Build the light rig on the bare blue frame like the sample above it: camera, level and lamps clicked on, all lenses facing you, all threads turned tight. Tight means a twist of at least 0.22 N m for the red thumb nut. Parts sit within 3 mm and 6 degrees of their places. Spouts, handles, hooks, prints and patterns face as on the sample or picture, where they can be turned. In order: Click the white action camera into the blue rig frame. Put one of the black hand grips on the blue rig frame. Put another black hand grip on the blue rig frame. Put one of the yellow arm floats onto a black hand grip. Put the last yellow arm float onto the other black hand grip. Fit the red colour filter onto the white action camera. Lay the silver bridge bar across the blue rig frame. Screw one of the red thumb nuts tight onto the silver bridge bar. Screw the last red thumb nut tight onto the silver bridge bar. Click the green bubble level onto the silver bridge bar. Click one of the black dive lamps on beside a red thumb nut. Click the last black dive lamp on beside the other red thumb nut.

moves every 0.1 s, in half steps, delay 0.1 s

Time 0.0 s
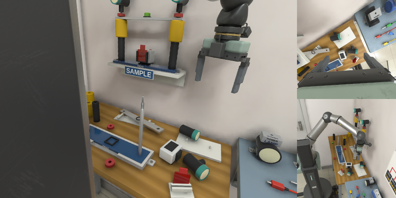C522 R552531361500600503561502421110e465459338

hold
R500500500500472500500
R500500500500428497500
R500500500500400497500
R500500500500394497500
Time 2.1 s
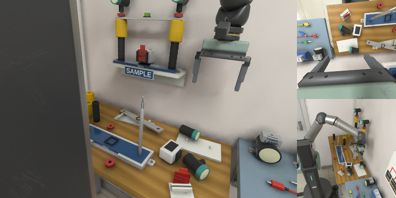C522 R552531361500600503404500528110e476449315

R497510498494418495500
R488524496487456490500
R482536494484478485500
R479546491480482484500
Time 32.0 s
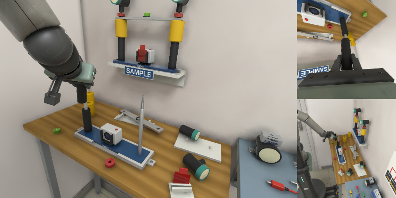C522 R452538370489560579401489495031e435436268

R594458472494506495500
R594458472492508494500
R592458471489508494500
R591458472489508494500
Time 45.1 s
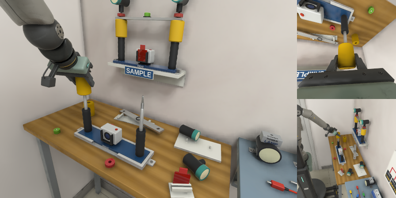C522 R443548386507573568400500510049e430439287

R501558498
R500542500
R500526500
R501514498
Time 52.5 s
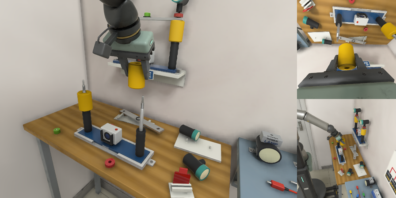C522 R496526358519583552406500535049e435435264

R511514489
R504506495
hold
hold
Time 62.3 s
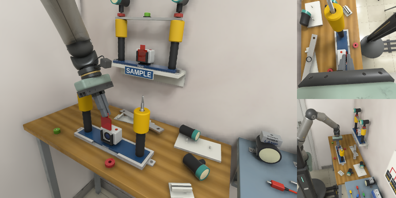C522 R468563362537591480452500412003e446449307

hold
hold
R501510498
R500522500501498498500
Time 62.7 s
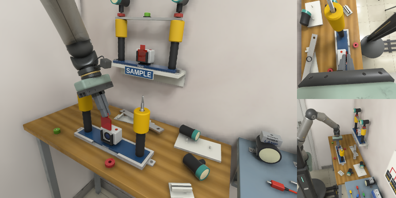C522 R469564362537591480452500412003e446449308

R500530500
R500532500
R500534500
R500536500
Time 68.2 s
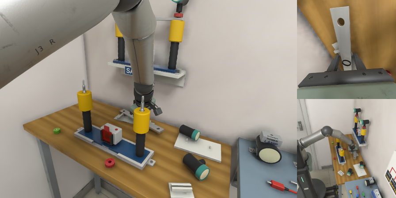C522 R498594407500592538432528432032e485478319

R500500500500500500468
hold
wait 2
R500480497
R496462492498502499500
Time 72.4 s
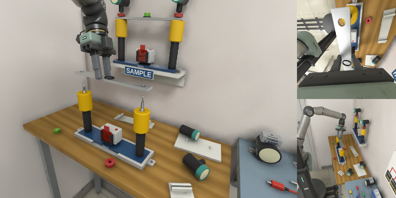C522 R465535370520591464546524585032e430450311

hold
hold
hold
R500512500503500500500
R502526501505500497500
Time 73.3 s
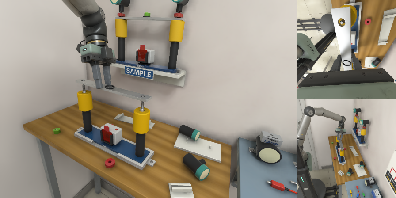C522 R465544371521592466547521586032e429451313

R500534500
R500530500
R500516500
R500504500
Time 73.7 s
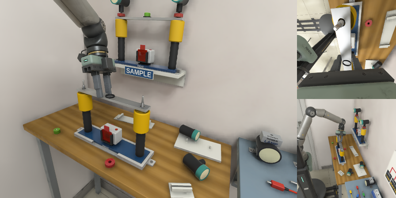C522 R465551371521592466547521586032e430453315

hold
hold
R500502500500500500514
hold
hold
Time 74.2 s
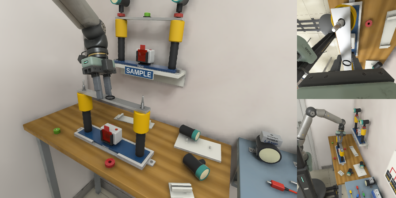C522 R465551371521592466547521586046e430453315

hold
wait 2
R498478506
R494458513
R494452518
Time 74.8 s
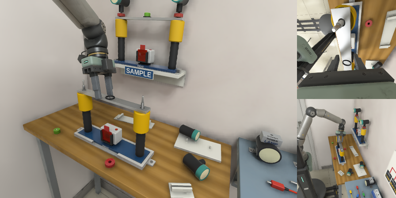C522 R465548372521592466547521586046e429452314

R495458516499494502500
R498474509492464514500
R499492502485434526500
R502500501482420529500
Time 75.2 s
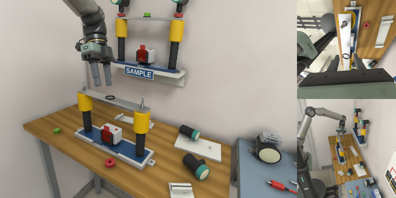C522 R464540374520592466528528592046e431452313

R500500500481416531500
R500500500481416531500
R500500500481418531500e524498496
R500500500481418531500
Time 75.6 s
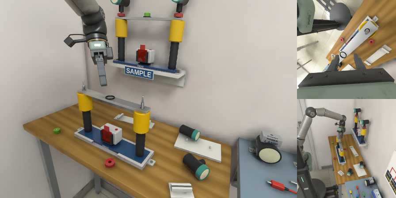C522 R464540374521592466461540583046e435451313

R502500501481416531500
R499500502481416531500
R500500500481418531500
R500500500481418531500
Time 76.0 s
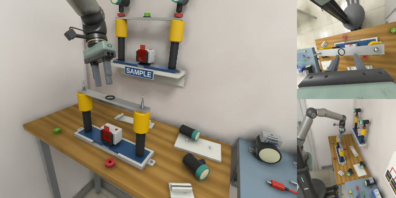C522 R464540374521592466412533535046e439451312

R500500503484422530500
R501502518491444521500
R500506536499468514504
R498512547504474514500e520518520
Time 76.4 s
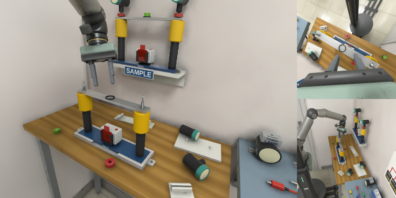C522 R464541377520592468402516485048e442453314

R500516551507472513500
R501522547507470513500
R499532543506470512500
R501538534506470512500
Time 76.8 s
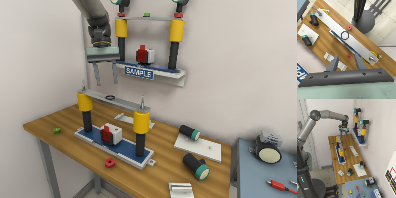C522 R464545388516596476407507464050e446457319

R499544527507470513500
R498552519509470512500
R499558514510470510500
R498562509510468510500
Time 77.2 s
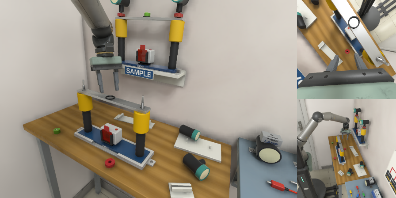C522 R464556393512598484417501444050e450460321

R499566504509468512500
R498568503507470511500
R498568503508470509500
R499568502510470510500e537520508
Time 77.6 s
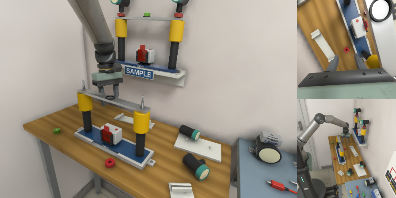C522 R464571395507599493433499425050e455464324

R499564502510470510500
R499552502507476508500
R496538502505482507500
R499520502502490504500
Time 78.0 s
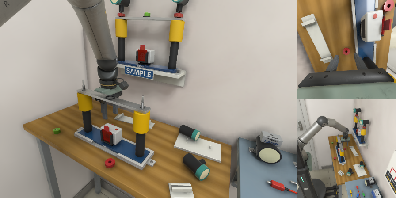C522 R463584395501600499450500413050e461468325

R501506498
hold
hold
hold
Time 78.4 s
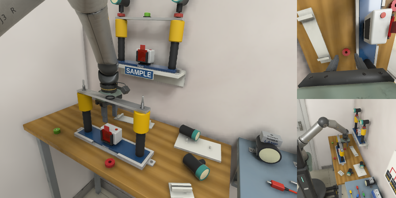C522 R463585395500600500453500412050e462469326

hold
R500514500
R500530500
R500536500
R502534501
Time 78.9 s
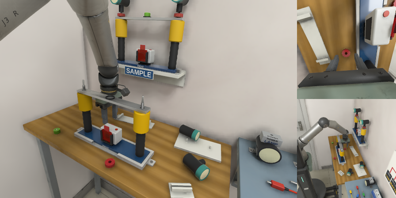C522 R463590395500600500452500412050e462471328

R500534500
R499530502
R500516500
R500504500
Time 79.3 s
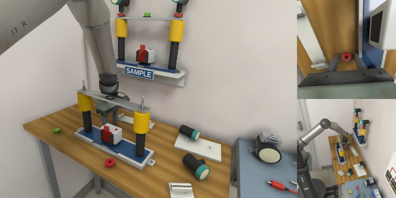C522 R463596395500600499452499412050e463475330

hold
R500500500500500500460
R500500500500500500460
R500500500502500501468
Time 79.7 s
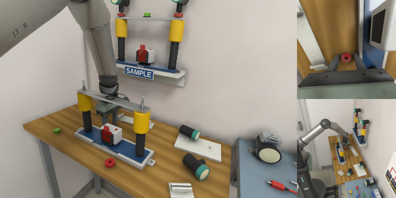C522 R463597395500600500452500412030e463475330

hold
hold
hold
R500480500
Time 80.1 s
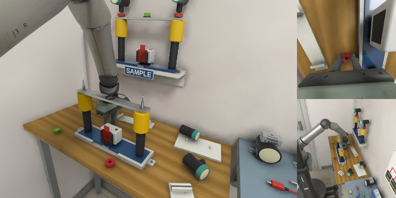C522 R463597395499600500452500412030e463474330

R500456500500498497500
R499440504500494497500
R498434509501488498500
R500426513505476497500
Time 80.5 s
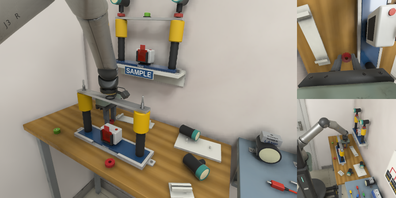C522 R463586396501600501455501410030e461468326

R498422519508468493500
R498422522508466493500
R497422520507466495500
R492422514507464495500
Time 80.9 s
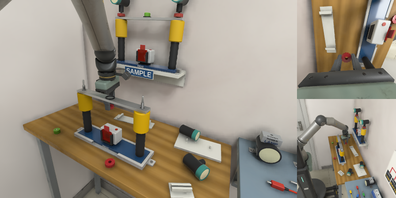C522 R463569400504600507478507403030e460461319

R486422504505464497500e502474466
R478424493501464498500
R470424479498464499500
R459428465494464501500
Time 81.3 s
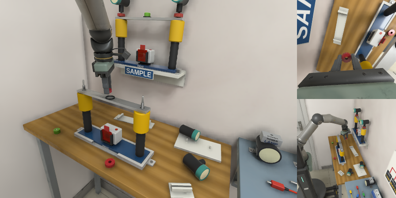C522 R459552400504599511507510401030e458454310

R452430452490464503500
R446434442488466503500
R446440439486470502500
R460470453489478501500
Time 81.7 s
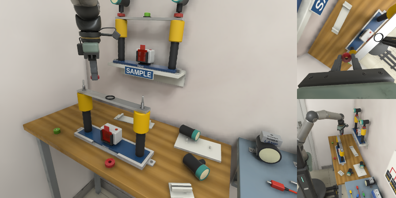C522 R448536388501600504533504406030e453447300

R477500471493486502500
R490508487
R495504496500498500500
hold
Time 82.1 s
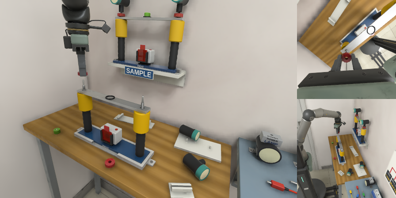C522 R443535383500600500541500409030e452446298

hold
hold
R500510500500492500500
R500518500500482500500
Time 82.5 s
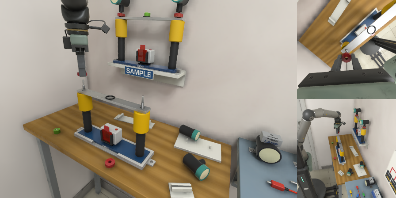C522 R443536383500600500544500410030e452446298

R500522503500474500500
R500524503500466500500
R500524500500464500500e518508509
R501524498501464498500e519508508
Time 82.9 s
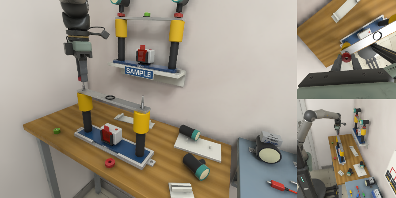C522 R443541383500600500564500423030e456448300

R500524500501464498500
R498524499500464500500
R500520500500468500500
R502514501500482500500
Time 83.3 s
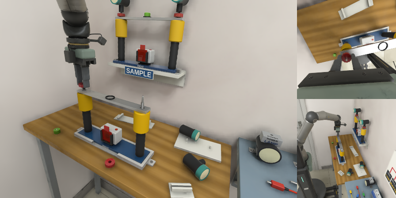C522 R443546383501600501582500443030e459449302

R500508500500532500500
R500504500502580501500
R500504500502602501500
R500504500502606501500
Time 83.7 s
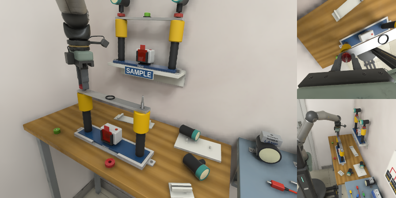C522 R443547383501600500548500412030e455448302

R500502500502606501500
R500502500502606501500e480496500
R500502500502608501500
R500502500502608501500
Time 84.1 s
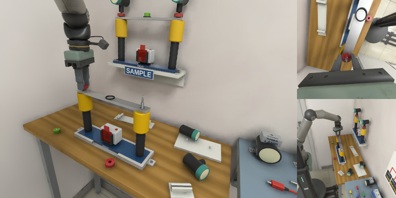C522 R443547383500600500470500405030e449447303

R499502502503606500500
R499502502503606500500
R499502502503606500500
R500502500503606500500e483498499
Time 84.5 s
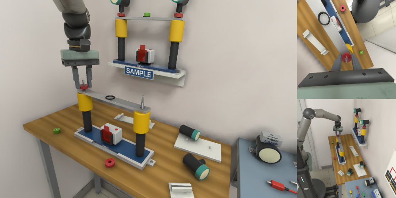C522 R443547383500600500410500456030e444446303

R500502500503606500500
R499502502501606498500
R499502502500606500500
R499502502500606500500
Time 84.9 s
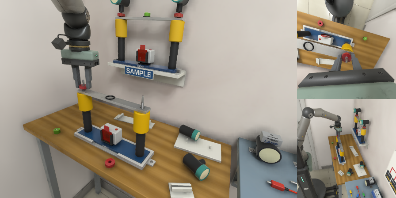C522 R443547383500600500406500534030e440446303

R499502502501606498500
R499502502503606500500e486498502
R499502502502606501500
R499502502502606501500
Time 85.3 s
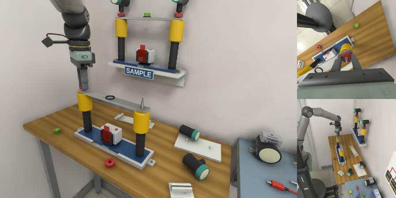C522 R443547383500600500460500592030e436446303

R499502502502606501500
R499502502502606501500
R499502502503606500500
R499502502503606500500e487500500
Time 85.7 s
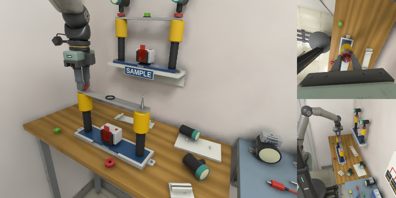C522 R443547383501600500538500592030e432446304

R499502502503606500500
R499502502503606500500
R500502500503606500500
R500502500503600500500
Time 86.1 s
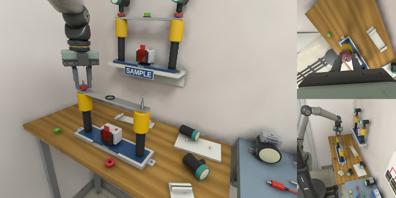C522 R443547383500600500593500536030e428446304

R500502500501562498500
hold
hold
hold
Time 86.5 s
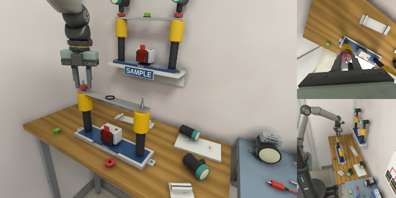C522 R443547383500600500600500510030e427446304

R500502500500500500510
R500500500500494500500
R500500500500456500500
R499500502500416500500
R502500501501400498500e524498496
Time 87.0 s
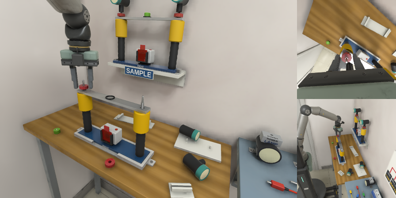C522 R443547383500600500594500533040e428446304

R500498500500396500500
R501498498500396500500
R499500502500396500500
R500500500500396500500
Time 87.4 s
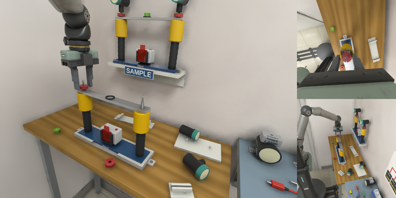C522 R443547383500600500542500591040e433446304

R500500500500396500500
R500500500500396500500
R500500500500396500500e524500499
R500500500500396500500
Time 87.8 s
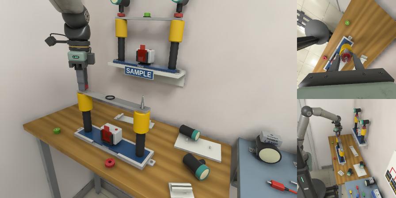C522 R443547383500600500464500593040e437446303

R500500500500396500500
R498500499500396500500
R500500500500396500500
R500500500500396500500
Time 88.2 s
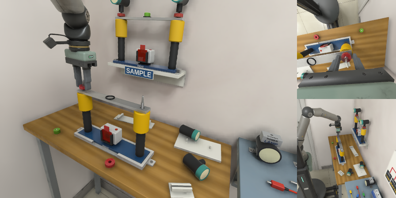C522 R443547383500600501408500539040e440446303

R500502500498396499500
R500500500498396499500e526504500
R502500501500396500500
R503500500500396500500
